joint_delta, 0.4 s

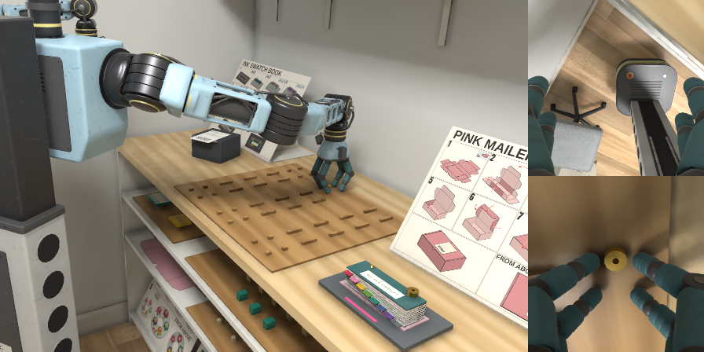R joints 57 59 -57 60 72 -87 40, 513 -504 21, -2 -2 -100, 73 -68 0, 27, tips 19 -22 131, 19 22 131, -19 21 131, -19 -21 131. L joints 109 59 -91 115 -75 100 -33, 415 223 237, 0 0 -100, 0 -100 0, 112, tips 19 66 131, 19 -66 131, -19 -66 131, -19 66 131. Torso joints 659. Base. Camera -737 -813 538, 86 35 -36, 39 -92 4

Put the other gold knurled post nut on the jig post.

R500498499497499500499491t500504500i500495500m500495500r500505500 L500499500499500500500500 B500500500
